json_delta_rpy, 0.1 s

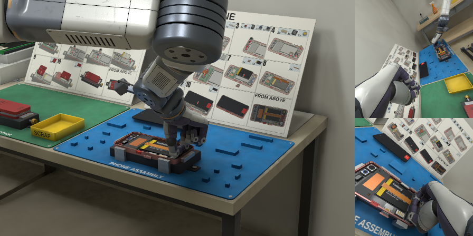R 453 -430 24, 2 0 -100, 97 -24 2, 0, tips 17 40 105, 20 50 106, 7 44 66, -10 42 58, -21 41 53. L 674 10 266, -5 -20 -98, -3 98 -20, 0, tips 14 -39 123, 22 -48 125, 4 -49 124, -12 -51 122, -28 -53 110. Base. Camera -652 -806 561, 88 31 -36, 32 -95 -1

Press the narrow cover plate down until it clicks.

{"right": {"position": {"x": 0.7, "y": 0.1, "z": 3.9}, "ring": {"ring_x": -0.9, "ring_y": 1.0, "ring_z": -0.6}}}
